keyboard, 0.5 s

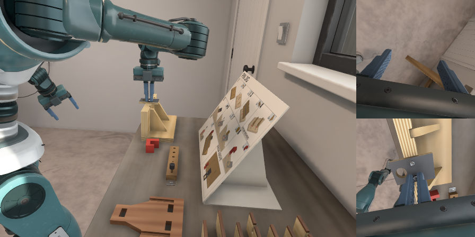R -103 263 865, 1 100 0, 100 -1 -4, 7. L -495 379 974, 24 87 44, 80 -43 42, 88. Base. Camera 1240, 2 37 93, 100 -5 0

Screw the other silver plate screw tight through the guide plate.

R> e51 x7
